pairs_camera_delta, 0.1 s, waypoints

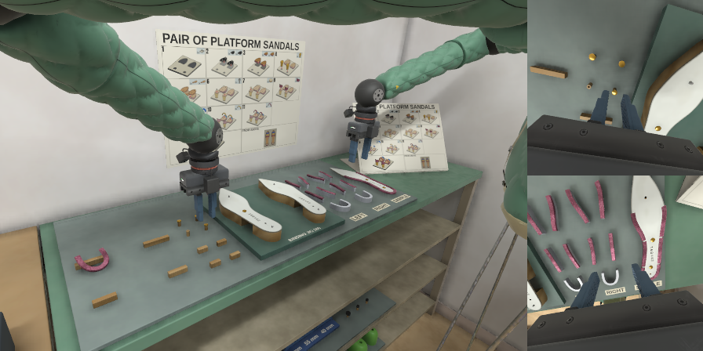R 319 -62 1021, -4 93 37, 79 -19 58, 58. L -147 99 774, -4 93 37, 80 -19 57, 23. Camera 441, 4 -93 -37

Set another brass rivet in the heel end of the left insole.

R: position x=+0 y=+0 z=+0 | L: position x=-1 y=+3 z=+0 rotation rx=+0.2 ry=+0.2 rz=+0.2
